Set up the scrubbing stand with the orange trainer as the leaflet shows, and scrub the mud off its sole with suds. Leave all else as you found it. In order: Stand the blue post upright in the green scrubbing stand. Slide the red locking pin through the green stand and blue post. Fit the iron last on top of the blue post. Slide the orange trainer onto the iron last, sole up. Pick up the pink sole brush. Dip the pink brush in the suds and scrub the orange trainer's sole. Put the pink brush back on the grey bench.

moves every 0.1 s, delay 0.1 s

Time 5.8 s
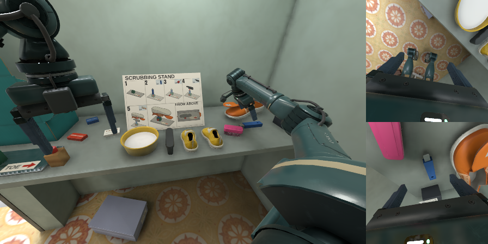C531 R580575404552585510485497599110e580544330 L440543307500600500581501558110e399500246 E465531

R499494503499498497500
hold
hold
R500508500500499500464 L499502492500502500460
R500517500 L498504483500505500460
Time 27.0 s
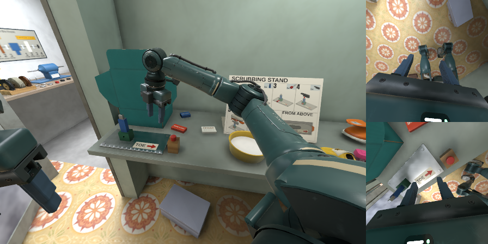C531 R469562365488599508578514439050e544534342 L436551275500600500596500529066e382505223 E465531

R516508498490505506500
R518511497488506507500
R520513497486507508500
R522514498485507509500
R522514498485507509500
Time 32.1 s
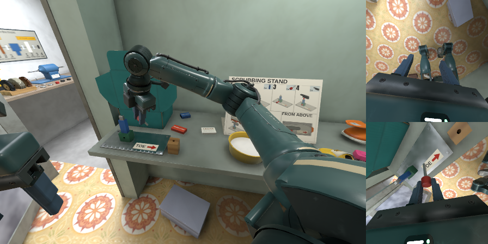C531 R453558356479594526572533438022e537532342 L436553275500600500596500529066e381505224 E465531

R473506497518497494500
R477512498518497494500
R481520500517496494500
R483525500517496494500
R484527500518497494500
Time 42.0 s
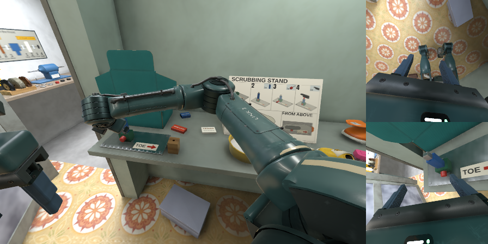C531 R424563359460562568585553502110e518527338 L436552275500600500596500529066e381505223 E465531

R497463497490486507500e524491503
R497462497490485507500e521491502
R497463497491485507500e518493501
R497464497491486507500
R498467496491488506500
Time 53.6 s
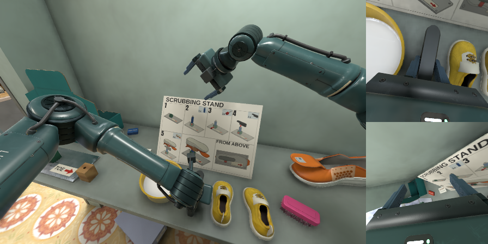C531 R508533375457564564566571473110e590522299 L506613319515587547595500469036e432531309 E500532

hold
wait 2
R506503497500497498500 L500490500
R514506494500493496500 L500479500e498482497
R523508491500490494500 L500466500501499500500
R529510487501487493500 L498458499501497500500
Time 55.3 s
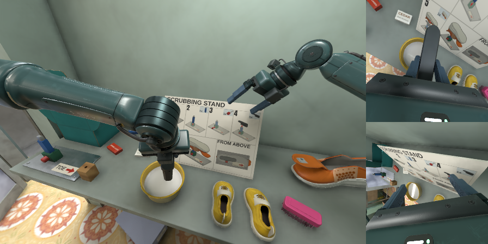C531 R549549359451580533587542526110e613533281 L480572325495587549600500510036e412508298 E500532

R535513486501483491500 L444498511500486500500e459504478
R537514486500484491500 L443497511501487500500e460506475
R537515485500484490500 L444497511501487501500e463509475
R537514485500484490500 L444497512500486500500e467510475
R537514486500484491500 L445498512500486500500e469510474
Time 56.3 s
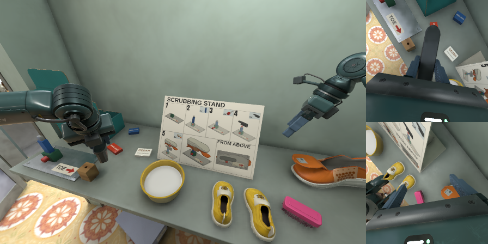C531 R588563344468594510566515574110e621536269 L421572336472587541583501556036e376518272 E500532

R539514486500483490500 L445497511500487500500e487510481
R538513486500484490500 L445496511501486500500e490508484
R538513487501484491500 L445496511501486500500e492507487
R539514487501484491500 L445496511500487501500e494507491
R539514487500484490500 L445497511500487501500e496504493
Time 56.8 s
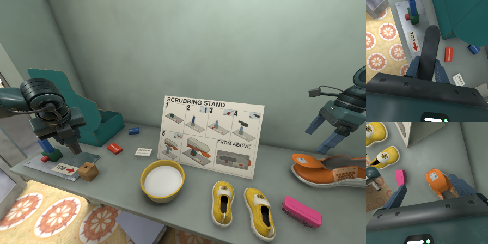C531 R608571337482598502542506590110e624537264 L391572342463587532566500575036e369523263 E500532

R538513487500484490500 L446496511500487500500e498503497
R536512487500484491500 L446496511500486500500e500501500
R534511488500485492500 L446496511501486500500e502500505
R526508492501489494500 L447496512501487501500e504498509
R518506494501493496500 L447496512500487500500e506498513
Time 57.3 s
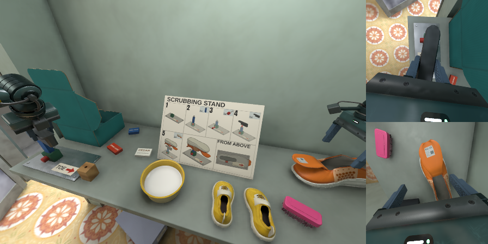C531 R627577331497600499516501599110e627538258 L361572347456587522546501589036e368525261 E500532

R508503497500496498500 L450496512500488500500e508499515
L454496511500489500500e510499519
R501500500 L465496509501491501500e510497518
L478496506501494501500
L491495504
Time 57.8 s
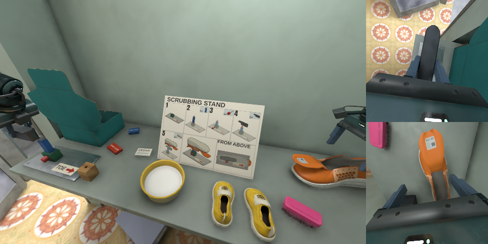C531 R630578330500600500511500599110e627538256 L337572351453587512527501596036e372525269 E500532

hold
L502496501500500500500
hold
hold
hold
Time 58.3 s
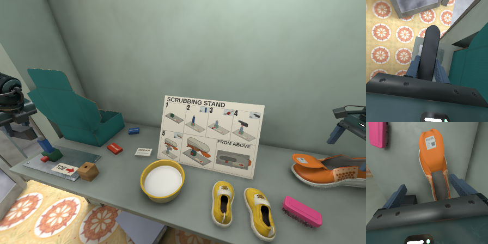C531 R630578330500600500511500599110e627538256 L335572352452587512526501597036e373525271 E500532

hold
L502496500
hold
L502496500
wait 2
L501496499
L506497502
L513499506501500501500
L520500511
L523501512501501502500
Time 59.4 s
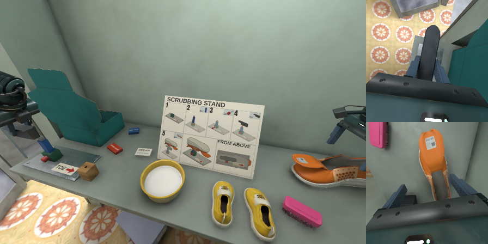C531 R630578330500600500511500599110e627538256 L338572354452587512526501597036e374524272 E500532

L520503510
L512506505
L504504502
R500500499 L501501500
hold
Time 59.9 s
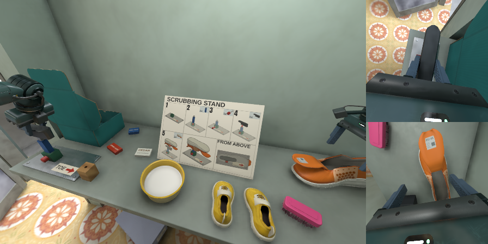C531 R630578330500600500511500599110e627538256 L345575358451586513526500596036e376525276 E500532

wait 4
L501496499
hold
hold
hold
L500498499
L501500499
L501502499
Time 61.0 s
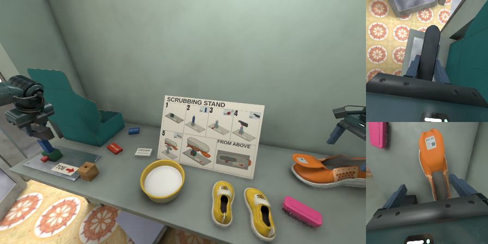C531 R630578330500600500511500599110e627538256 L345576358451586513526500596036e376525275 E500532

L501503500
L501503500
L501504500
L500506499500500500500
L500498500500500500500
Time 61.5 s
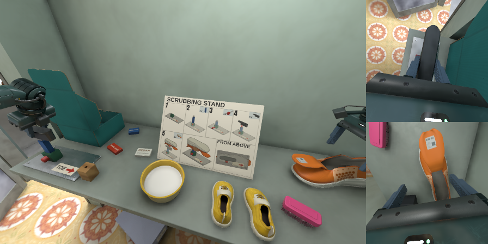C531 R630578330500600500511500599110e627538256 L345577359450585514527500596036e376526276 E500532

L500498499499500499500
hold
hold
hold
hold
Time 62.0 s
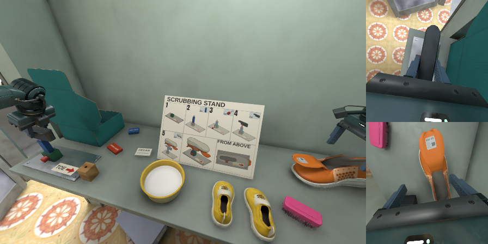C531 R630578330500600500511500599110e627538256 L345578358450586514527500596036e376526276 E500532

L500493499
L500490498
L501490499
hold
hold
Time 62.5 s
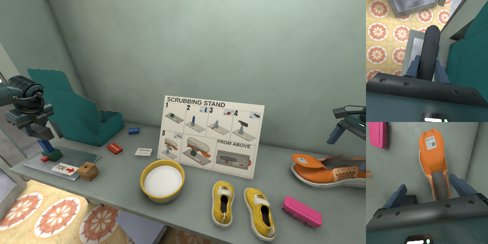C531 R630578330500600500511500599110e627538256 L345576358450586514526500596036e376525275 E500532

L501497499
hold
L501499500
L502501501
L502503502499500499500
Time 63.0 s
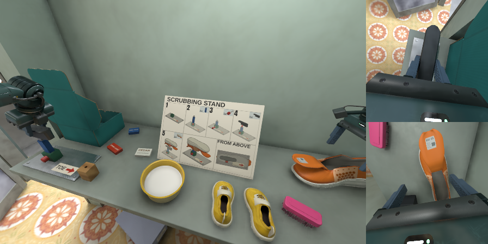C531 R630578330500600500511500599110e627538256 L345576358450586514527500596036e376525275 E500532

L502503501
L502502500500500500500
L502502499
L501503499
L501503500
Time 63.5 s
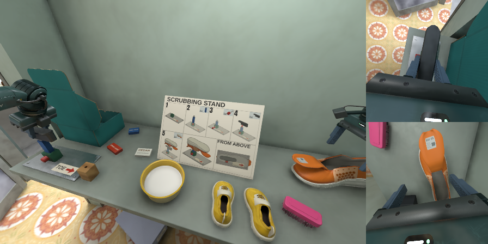C531 R630578330500600500511500599110e627538256 L345579358451586513526500596036e376526276 E500532

L501503500
L501502500
L501502499
L501502499
L501503499
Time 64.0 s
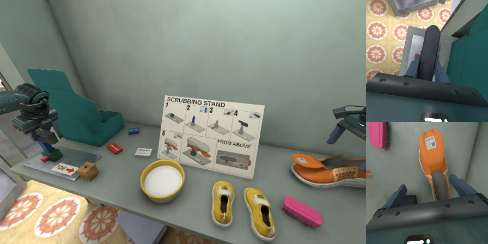C531 R630578330500600500511500599110e627538256 L345582359451586513526500596036e376527277 E500532

L501503499
L501505499
hold
L500498500
hold
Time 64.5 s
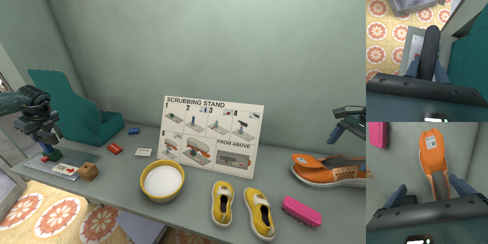C531 R630578330500600500511500599110e627538256 L345583359450585513527500596036e376528277 E500532

hold
hold
hold
hold
L501497500
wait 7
L500499500500500500524
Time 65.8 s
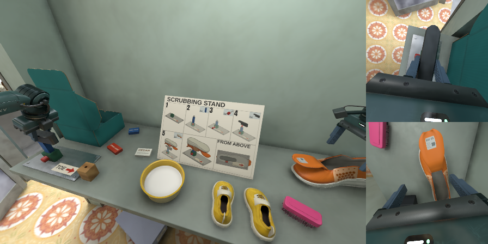C531 R630578330500600500511500599110e627538256 L345583359451586513526501596036e376528277 E500532

hold
hold
L500502499
hold
hold
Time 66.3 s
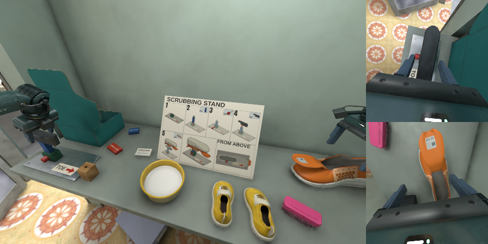C531 R630578330500600500511500599110e627538256 L345582359451586513526501596060e376528277 E500532

hold
hold
hold
L500501500
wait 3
R508503503500500498500 L504493499
R518507508500500496500 L509484497
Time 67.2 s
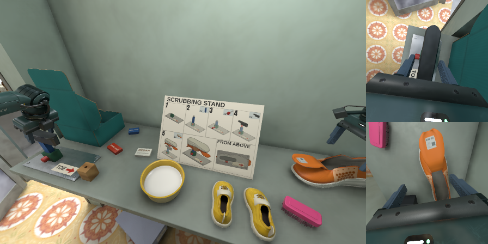C531 R630578330500600500511500599110e627538256 L345583359451586513526501596060e376528277 E500532

R529512512499500494500 L514477496
R536516516499500493500 L515474494500500500540
R539517517499500492500 L516476487500500500540
R538515516499500492500 L517478479500499500540
R530511512500500493500 L519478472500499500538
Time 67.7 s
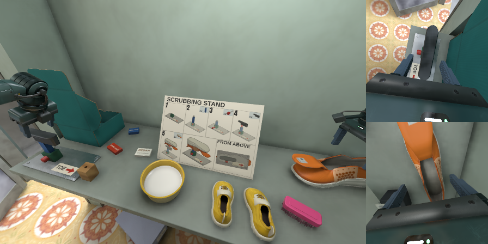C531 R645584336510599498511501599110e624539264 L352572356451586513527500596072e374524273 E500532

R521508509500500495500 L521478468500500500500
R511504505 L517483473
L511489481
L505495491
L502498497
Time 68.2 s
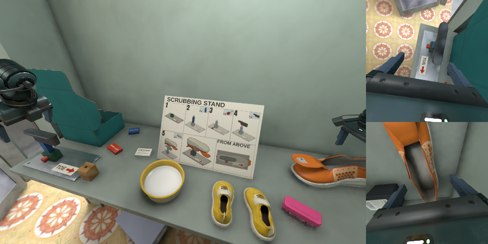C531 R655588340517599497511501599110e621540270 L361562342450586514526500596110e369523263 E500532

hold
hold
R501508498
R503516495501501500500
R504522494501502500500
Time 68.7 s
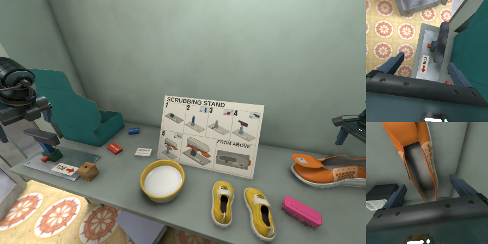C531 R655589340517599498511500599110e621540270 L362562342451586513526500597110e369523262 E500532

R505525494
R505527496500501499500
R505528497
R505527499
R504525500
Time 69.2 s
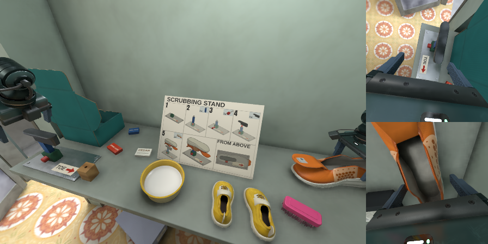C531 R657602337518598498514499599110e622545267 L362562342451586513526500597110e369523262 E500532

R503519500
R502513500e499501504
R501506500
hold
hold
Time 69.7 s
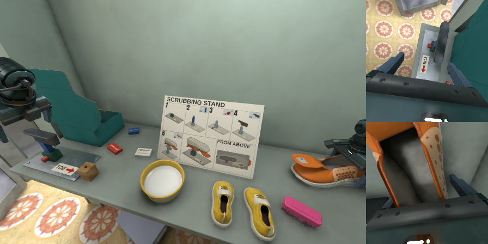C531 R659611337518598498513499599110e621547269 L362562342451586513526500597110e369523262 E500532

R501500500500500500461
hold
R500500500
hold
hold
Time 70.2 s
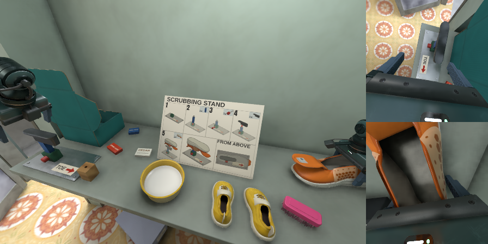C531 R659611337518598498513499599086e621547269 L362562342451586513526500597110e369523262 E500532

hold
hold
hold
R500490500 L505499499498498498500
R499479500 L512499497496495496500
R495468500502499502500 L520497495494491493500
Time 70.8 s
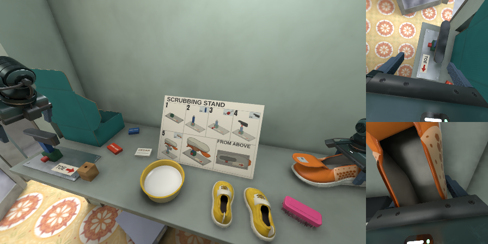C531 R659609337518598498513499599085e621547268 L363562341452587511524502597110e369522263 E500532

R489463501503497504500 L525497494493489490500
R480459502506494507500 L528496494492488489500e512489515
R470456503509491509500 L529496493492487489500
R466454502511489510500 L529494493491487489500
R464453502511488511500 L530495493491487489500e513492515
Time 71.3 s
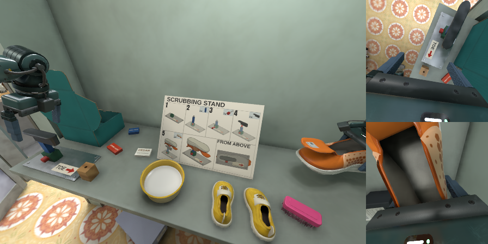C531 R649589338508599510504490599085e625541261 L377560338468594490504512599110e375518271 E500532

R463453502511488511500 L530495494491487489500e514490514
R462452503511488511500 L531494494491487489500e513491512
R463452502511489512500 L530494494492487488500e512492511
R462451502512488512500 L530494494492487488500
R464452502511489511500 L530494494491487489500e510496509
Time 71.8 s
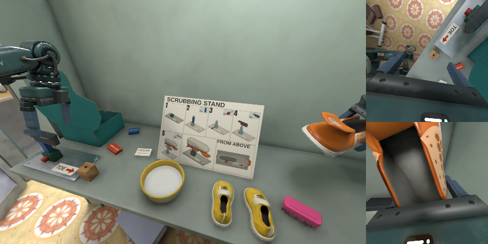C531 R630564339484595529487469594085e628538253 L393556335492595471485528595110e382513278 E500532

R463452502511489511500 L531494494491487489500e510494508
R464454502511489511500 L531494495491487489500e509494505
R465459501510489510500 L531493495492487488500e507495505
R465469501509490509500 L531492495492487488500e505498505
R461479501509491509500 L531492496491487489500
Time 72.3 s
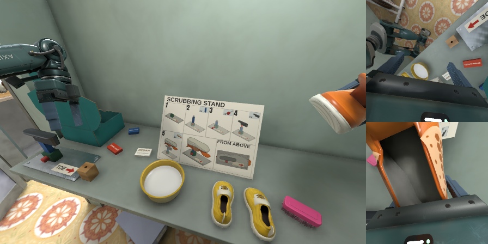C531 R611541340461583541477449582085e628536253 L409553333520588458471546584110e386511282 E500532

R454489500509491510500 L530492496491488489500
R447494500510489511500 L531492496491487488500
R443496500511489511500 L530492496492487488500
R440496499511488511500e501503494 L531492496492487489500
R441497499511488511500e501502497 L530492496492487489500
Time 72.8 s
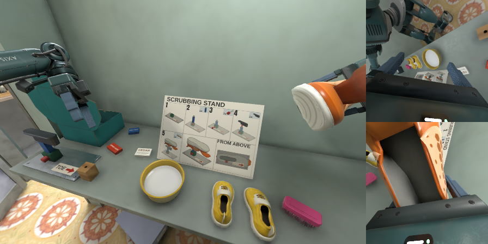C531 R585537340440566545474430567085e628537251 L426549331547575453465565568110e387513283 E500532

R441496499511488512500e500502501 L531491497491487489500
R441497499511489512500e499504506 L530491497491487488500
R440497499511489511500e497504511 L530491498491487488500
R441496499511488511500e496505516 L530491498492487489500
R441495499511488511500 L529490498492487489500
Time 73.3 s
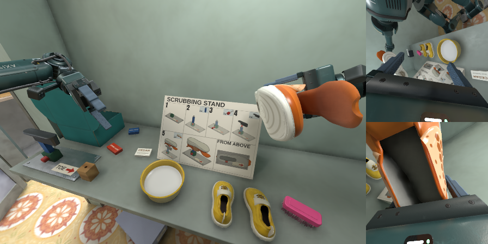C531 R554535340420543542477414545085e628539252 L442544330571555457466581548110e383516281 E500532

R442496499511488511500 L529490498491487489500
R442497498511488511500 L529491498491487489500e491505491
R442497498511489512500 L529491499492487489500e492504492
R443496498511489512500 L528491499492487488500e491506491
R444496497511489511500 L528491499492487488500e492506492
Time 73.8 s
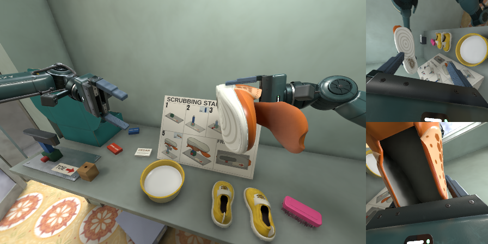C531 R523533339406518530488403523085e623544266 L458539329589534470474593527110e379518278 E500532

R449496498510490510500 L528491499491487489500
R461497498507492507500 L529490499491487489500
R474498499505495505500 L528491500492487489500
R488498500502498503500 L526491500492487489500
L523492500493488490500
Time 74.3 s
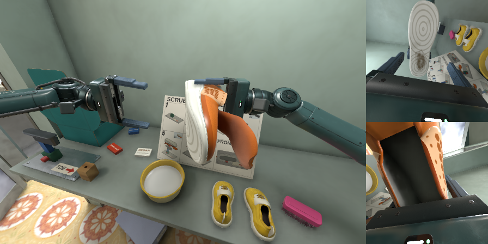C531 R502532338401502517499400507085e612553282 L473535329599511489490599508110e376522274 E500532

R500499500 L518494499494491493500
L512496500496494495500
L506498500
hold
L500500500
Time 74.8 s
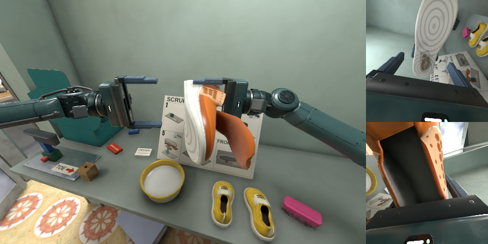C531 R502532338401502517500400508085e611554282 L480532329600500500500600500110e374525274 E500532

hold
L501500500500499500500
L508500499500499499500
L517499499501499498500
L525499498502498497500
L529499498502498497500e510503515
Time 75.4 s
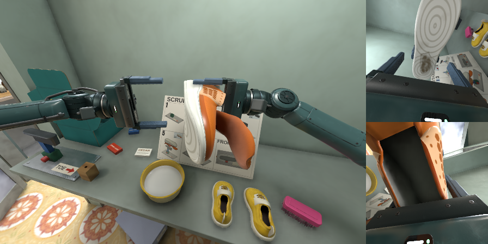C531 R502532338401502517500400508085e611554282 L484532329600498501502600501110e375526275 E500532

L529499499e513500517
L528499500e514499517
L527499500e514500516
L526499500e515501516
L521499501e511501512
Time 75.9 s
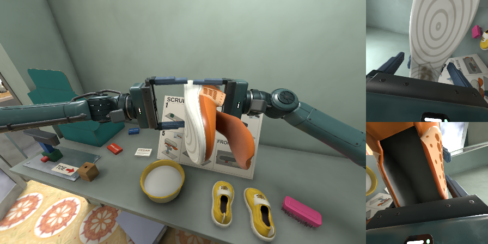C531 R502532338401502517500400508085e611554282 L500532329600496503504600502110e382527284 E500532

L514499501e508500508
L506499500e504501504
L502500500e501500501
hold
L500500499500499500461
